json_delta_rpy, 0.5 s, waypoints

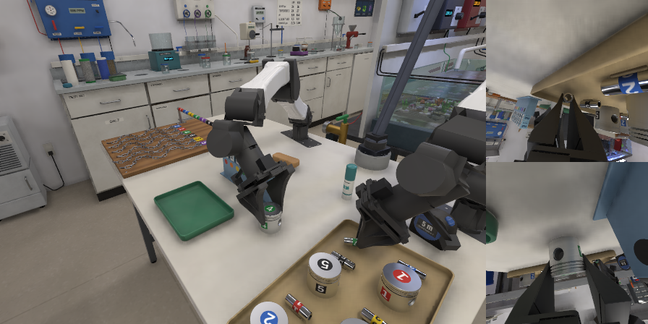R 444 102 34, -19 67 -72, -97 -24 3, 51. L 319 248 22, 46 -52 -72, 71 70 -5, 14. Camera 676 486 398, -36 -81 -46, -90 43 -5

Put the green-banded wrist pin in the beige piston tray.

{"right": {"position": {"x": -0.1, "y": 0.1, "z": 0.1}, "rotation": {"roll": 0.0, "pitch": 0.0, "yaw": 0.1}, "grip": 0.55}, "left": {"position": {"x": 1.4, "y": -0.3, "z": -3.6}, "rotation": {"roll": -0.1, "pitch": -0.3, "yaw": -0.1}, "grip": 0.36}}
